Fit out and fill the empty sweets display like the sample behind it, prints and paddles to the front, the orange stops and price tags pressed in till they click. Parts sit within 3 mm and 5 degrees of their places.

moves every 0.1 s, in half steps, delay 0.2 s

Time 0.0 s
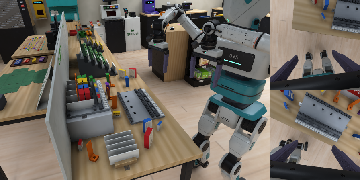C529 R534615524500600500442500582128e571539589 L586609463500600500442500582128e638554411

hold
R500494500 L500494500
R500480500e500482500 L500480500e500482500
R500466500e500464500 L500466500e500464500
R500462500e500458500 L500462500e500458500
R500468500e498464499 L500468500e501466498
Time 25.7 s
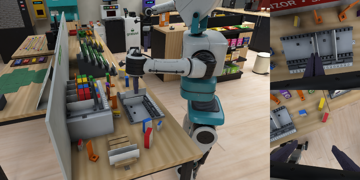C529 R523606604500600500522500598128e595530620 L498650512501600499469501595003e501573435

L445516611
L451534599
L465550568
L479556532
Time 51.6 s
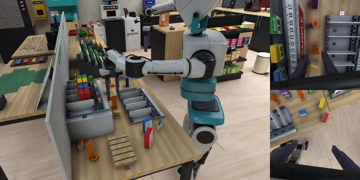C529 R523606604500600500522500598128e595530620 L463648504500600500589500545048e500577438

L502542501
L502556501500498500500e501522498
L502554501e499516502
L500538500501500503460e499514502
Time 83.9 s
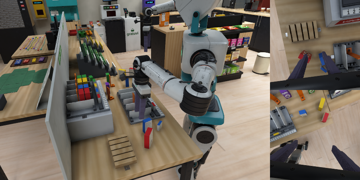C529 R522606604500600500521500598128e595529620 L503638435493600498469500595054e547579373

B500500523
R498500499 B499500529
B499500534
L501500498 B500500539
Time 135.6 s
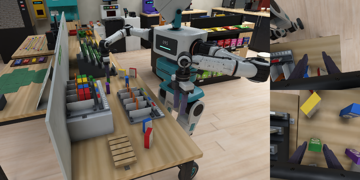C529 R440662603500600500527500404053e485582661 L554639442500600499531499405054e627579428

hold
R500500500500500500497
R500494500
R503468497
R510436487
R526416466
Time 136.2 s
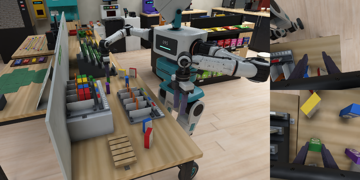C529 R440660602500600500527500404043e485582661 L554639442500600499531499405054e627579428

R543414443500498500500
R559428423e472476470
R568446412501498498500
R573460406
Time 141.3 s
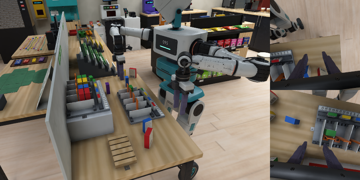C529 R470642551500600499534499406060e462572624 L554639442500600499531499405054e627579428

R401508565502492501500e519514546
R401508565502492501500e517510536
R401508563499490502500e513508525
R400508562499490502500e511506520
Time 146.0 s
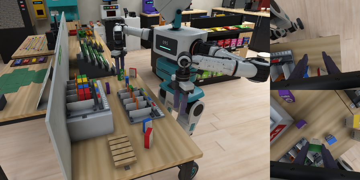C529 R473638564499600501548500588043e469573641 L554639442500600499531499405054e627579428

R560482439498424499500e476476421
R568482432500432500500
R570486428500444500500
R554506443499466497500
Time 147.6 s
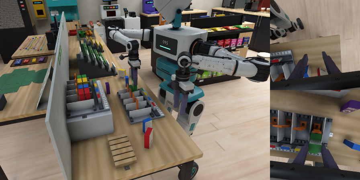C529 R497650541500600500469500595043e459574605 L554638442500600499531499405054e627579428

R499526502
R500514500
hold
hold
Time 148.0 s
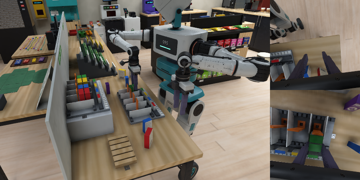C529 R497658541500600500469500595043e458579604 L554639442500600499531499405054e627579428

R500500500
hold
hold
hold
R500500500500500500511
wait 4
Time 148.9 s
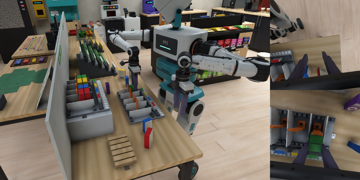C529 R497658541500600500469500595043e458579604 L554639442500600499531499405054e627579428

hold
R500486500
R500450500
R495424511500506500500
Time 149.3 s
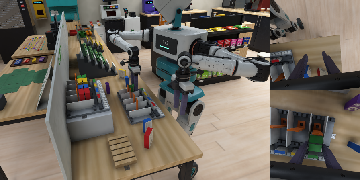C529 R497658541500600500469500595054e458579604 L554639442500600499531499405054e627579428

R486422535500522500500
R477440560500540500522
R474468578500558500500
R471490584502572501500
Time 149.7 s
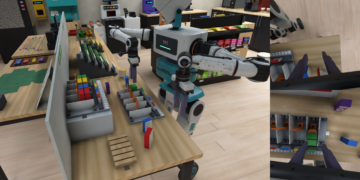C529 R495643546500600499481501598054e459572610 L554639442500600499531500405054e627579428

R469502583503576499500e535502601
R470506581501576498500
R473508580500576500500
R472508582502576501500
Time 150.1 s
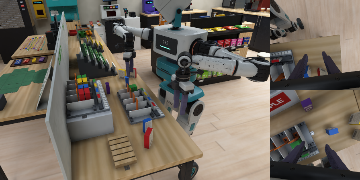C529 R488641564500600500534500594076e465572633 L554639442500600499531500405054e627579428

R471508579503576499500
R471508579502576501500
R471508579502576501500
R471506579502576501500
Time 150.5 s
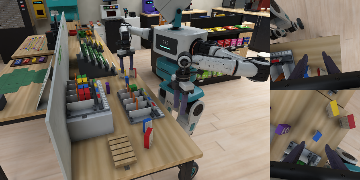C529 R482642582501600500581500558076e479577655 L554639442500600499531500405054e627579428

R469506578502576501500
R469510583500574500500
R468512591500572500500e586524539
R470520587502562501500e573520528
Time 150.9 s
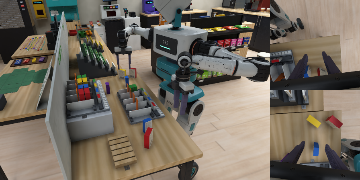C529 R475644600500600500600500503076e497582670 L554639442500600499531500405054e627579428

R476534568502540501500e554512518
R482536545502520501500e534508511
R491520520e514502504
hold
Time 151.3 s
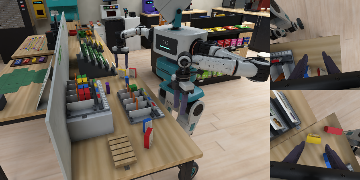C529 R470650617500600500593499464076e513586677 L554639442500600499531499405054e627579428

R500500500
hold
R500508500
R501528498
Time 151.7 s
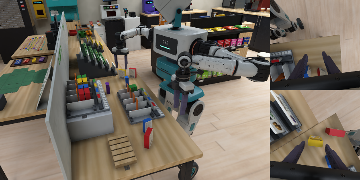C529 R469651618500600500593500463076e515586677 L554639442500600499531499405054e627579428

R499542497
R499540497
R500530500500498500481
R500514500
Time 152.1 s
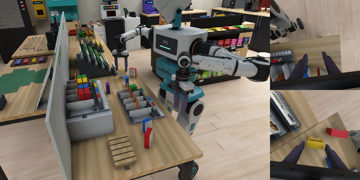C529 R469658618500600500593500463076e515585677 L554639442500600499531499405054e627579428

hold
R500500500
hold
hold
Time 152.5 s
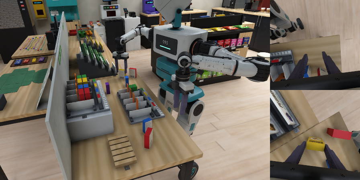C529 R469661618500600500593500464059e514584677 L554639442500600499531499405054e627579428

hold
R500500500500500500497
R501486498
R502454495500502500500
R506424483500506500500e494508499
R514404460500512500500e467506490
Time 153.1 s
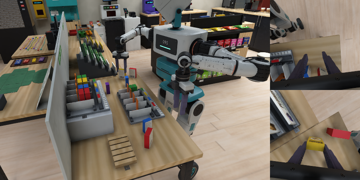C529 R469658618500600500593500463058e514585677 L554639442500600499531499405054e627579428

R521402435500520500500
R529416412500528500500
R535436397501532498500
R540454386501532498500
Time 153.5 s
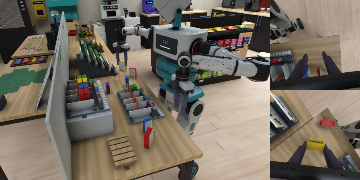C529 R472638607499600500588500452058e507585675 L554639442500600499531499405054e627579428

R541466380500534500500
R542474378498534499500
R542478377498534499500e408442378
R543480375498534499500e424440367
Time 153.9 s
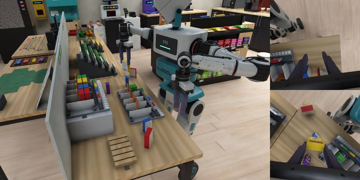C529 R481628582499600501573501432058e482575658 L554639442500600499531499405054e627579428

R543480375498534499500e441448357
R543482375496532498500e461454357
R542486377496532498500e480456359
R542498377498532499500e493466361
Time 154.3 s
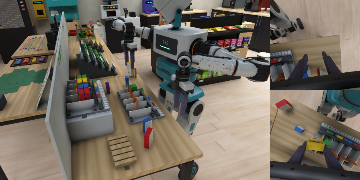C529 R490624555499600501554501416058e465563629 L554639442500600499531499405054e627579428

R539522384498528499500e501486371
R531558407498520499500e503512396
R521582435498512499500e500528428
R510588467e494542460
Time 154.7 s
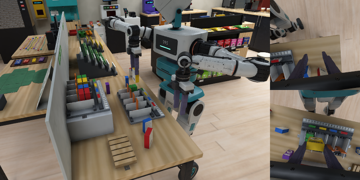C529 R499626530500600501534501406058e463556598 L554639442500600499531499405054e627579428

R502572490e493536486
R501538498
hold
R500502500
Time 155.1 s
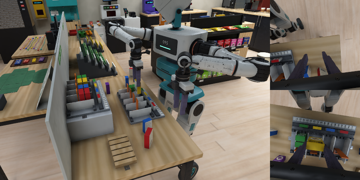C529 R501642524500600501531501405058e462563587 L554639442500600499531499405054e627579428

hold
R498506499498500499500
R498522499
R498540499
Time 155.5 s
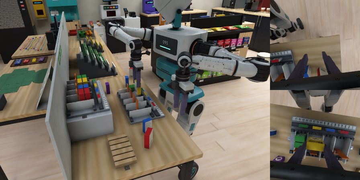C529 R501643524500600500531500405058e462564587 L554639442500600499531499405054e627579428

R498556499
R500558500
R502544501
R500526500
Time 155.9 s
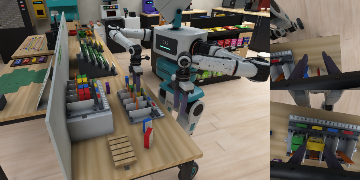C529 R500653524501600500531500405058e461568586 L554639442500600499531499405054e627579428

R500510500
R500502500
hold
hold
R500500500
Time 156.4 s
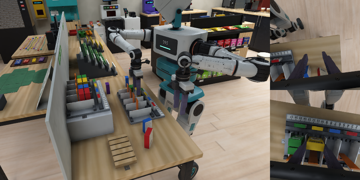C529 R501657524500600500531500405058e461572585 L554639442500600499531499405054e627579428

hold
hold
hold
R500500500500500500508
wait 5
R500492500
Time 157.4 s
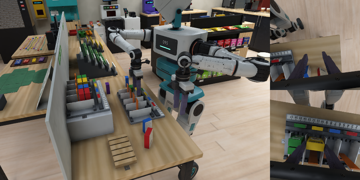C529 R501657524500600500531500405066e461572585 L554639442500600499531499405054e627579428

R500464500
R498438505
R492440523500502500500
R485456548502502496494
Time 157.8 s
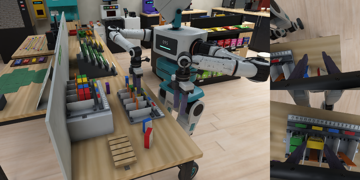C529 R500652524500600499531499405066e461570586 L554639442500600499531499405054e627579428

R473478580504504491500
R467494603504506486500
R465504616505508485500
R465508618507508485500e522520641
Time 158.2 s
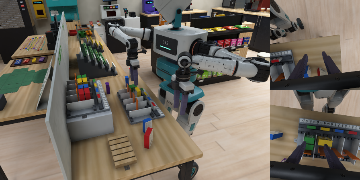C529 R496644537505600501529499404066e460566600 L554639442500600499531500405054e627579428

R465508616507508485500e537520637
R465508616507508485500e549526625
R465510616507508485500e559526617
R466516610507508485500
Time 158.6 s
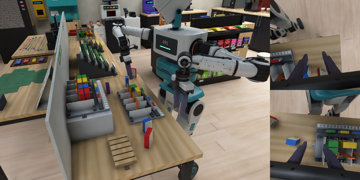C529 R488645563517599502522499402060e465571632 L554639442500600499531500405054e627579428

R474530583504506491500
R482538554
R491524525503500499500
hold
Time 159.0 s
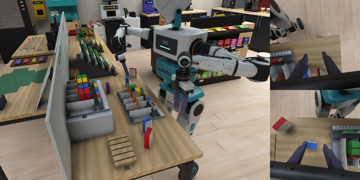C529 R482650584526597503517499401060e478578654 L554639442500600499531500405054e627579428

hold
hold
R498524499
R498544499
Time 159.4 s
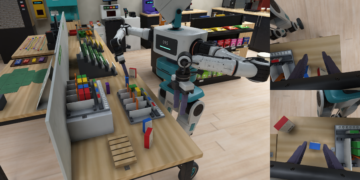C529 R482652585526597504517500401060e479579656 L554639442500600499531499405054e627579428

R498544499
R498534499499500502480
R500520500
hold
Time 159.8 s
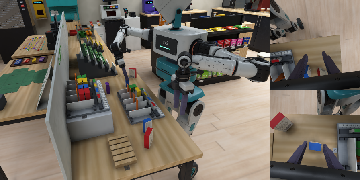C529 R481660585526596505517500401060e478580655 L554639442500600499531499405054e627579428

hold
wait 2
R501494498500498500497
R502466496500494500500
R501436492500484500500
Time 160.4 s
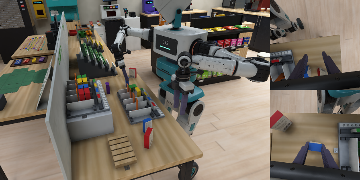C529 R481662585525597504517500401043e478581655 L554639442500600499531499405054e627579428

R505420480500460500500
R508418467500438500500e458462442
R512432459503426499500
R511450457503424499500
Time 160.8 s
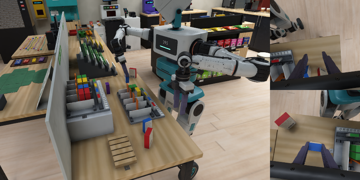C529 R482650583524597508533500405043e476578652 L554638442500600499531499405054e627579428

R510464454501424498500
R511470452498424499500
R511474446498426499500
R510478443500426500500e479470414
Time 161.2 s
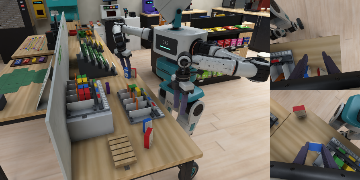C529 R484637573515597521579501439043e466570634 L554639442500600499531499405054e627579428

R511482441500424500500
R512486440500424500500
R512488440501426498500
R513490438499426497500e504476427
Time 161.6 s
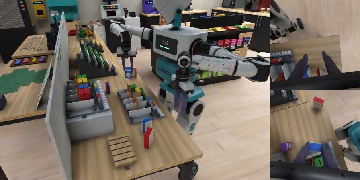C529 R486632561501597526600501493043e461564614 L554639442500600499531499405054e627579428

R514492436498424499500e510468434
R512492435498424499500e512476440
R512492435500424500500
R512492433498424499500
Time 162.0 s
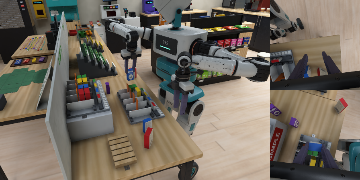C529 R489630547487597523587500549043e462560597 L554639442500600499531499405054e627579428

R514492434498424499500
R516492435500424500500
R517490433500424500500
R517490429500426500500
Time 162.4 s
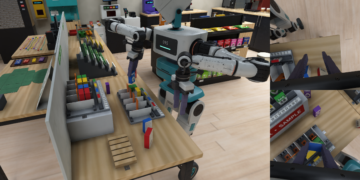C529 R492628532477597512545500589043e464558585 L554639442500600499531499405054e627579428

R522494418500428500500e514498458
R525500410498436499500
R519516429498458499500
R513530457500480500500
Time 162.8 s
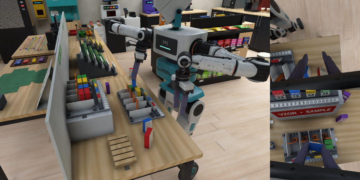C529 R496626516474597498489499599043e467559576 L554638442500600499531499405054e627579428

R506524481
hold
hold
R499498502498500499500
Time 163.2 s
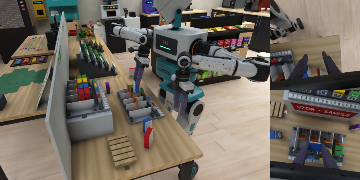C529 R499631505475597493469499595043e469562568 L554639442500600499531499405054e627579428

hold
R500502500
R502518501
R502536501
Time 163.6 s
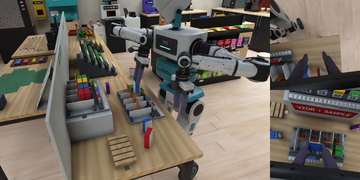C529 R499631505475597492469500595043e469562569 L554639442500600499531499405054e627579428

R500554500
R500566500
R501570498
R500568500
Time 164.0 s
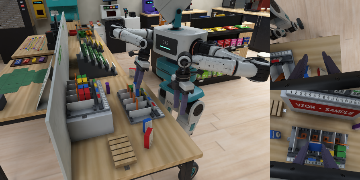C529 R500638505476597492469500595043e468566568 L554639442500600499531499405054e627579428

R500558500
R500544500
R500530500
R502522501
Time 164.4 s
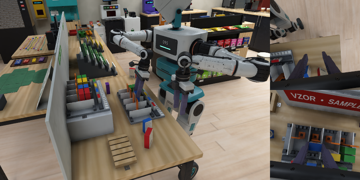C529 R500653505476597492469500595043e468573566 L554639442500600499531499405054e627579428

R500512500
hold
hold
hold
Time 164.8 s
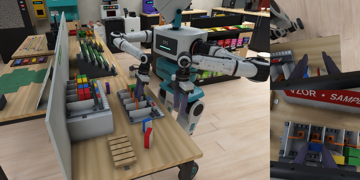C529 R500658505476597492469500595043e468576566 L554639442500600499531499405054e627579428

R500500500500500500507
hold
hold
hold
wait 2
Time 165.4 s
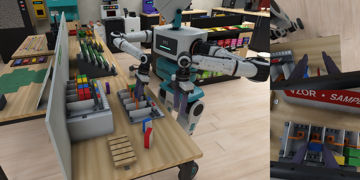C529 R500658505476597492469500595050e468576566 L554639442500600499531499405054e627579428

R500478500 L484504502500490500506
R500438500 L455510506500472500500
R495414511 L439512508500452500500
R486412531 L442512507500434500500
R472430558 L447512507500426500500
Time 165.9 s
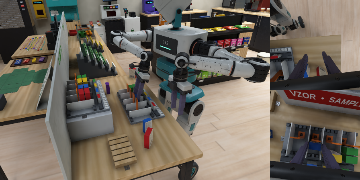C529 R500652505475597492469500595050e468573566 L549640443500600499540500409054e622579426

R458458589 L448510507499424502500
R449482609 L448510507499422502500e450494495
R446498616 L448510507500422500500
R446504616 L449510506500424500500
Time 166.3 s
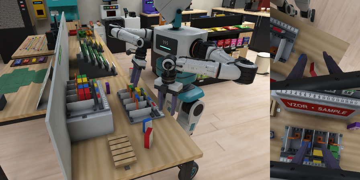C529 R494637517475597491469501595050e463565581 L537642444500600500582499442060e608579423

R446506616 L449512506499424502500
R445508618e522516655 L449514506499424502500
R445508618 L451516506499424502500
R444504615 L454526505500432500500
